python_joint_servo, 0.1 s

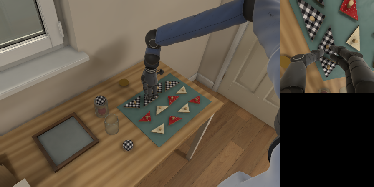R joints 78 78 -109 97 -60 -6 -34, 575 -677 816, 0 0 -100, -79 61 0, 18, tips 0 -21 176, 15 19 178, -15 19 178. Torso joints 831. Camera 266 100 1691, 29 -63 -72, -88 -47 6
arm.servo_j([1.364, 1.357, -1.895, 1.686, -1.050, -0.111, -0.600])
arm.gripper.move(0.018)
arm.move_thumb(0.000, -0.021, 0.176)
arm.move_index(0.015, 0.019, 0.178)
arm.move_middle(-0.015, 0.019, 0.178)
torso.move(0.831)

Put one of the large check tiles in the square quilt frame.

arm.servo_j([1.361, 1.355, -1.890, 1.680, -1.054, -0.104, -0.567])
arm.move_thumb(0.000, -0.021, 0.177)
arm.move_index(0.015, 0.020, 0.178)
arm.move_middle(-0.015, 0.020, 0.178)
